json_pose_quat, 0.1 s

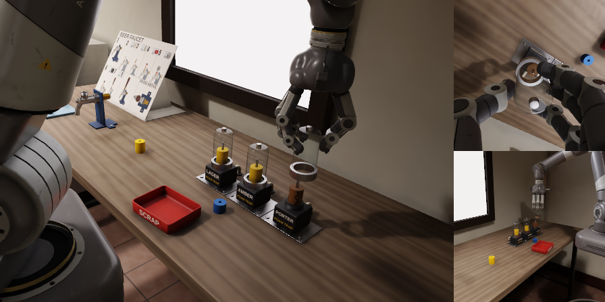R 567 -21 218, 1 0 -100, -59 81 -1, 42, tips 0 -30 175, 30 18 177, 0 36 179, -30 15 175. Camera 44 -416 485, 57 70 -43, 80 -60 6
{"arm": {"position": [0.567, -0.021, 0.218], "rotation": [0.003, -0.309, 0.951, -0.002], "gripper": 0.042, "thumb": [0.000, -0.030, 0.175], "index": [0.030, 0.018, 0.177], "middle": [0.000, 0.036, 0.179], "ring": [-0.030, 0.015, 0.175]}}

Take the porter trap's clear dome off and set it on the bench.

{"arm": {"position": [0.551, -0.053, 0.199], "rotation": [-0.002, -0.309, 0.951, 0.001], "gripper": 0.028, "thumb": [0.000, -0.010, 0.168], "index": [0.030, 0.011, 0.174], "middle": [0.000, 0.014, 0.173], "ring": [-0.030, 0.013, 0.174]}}
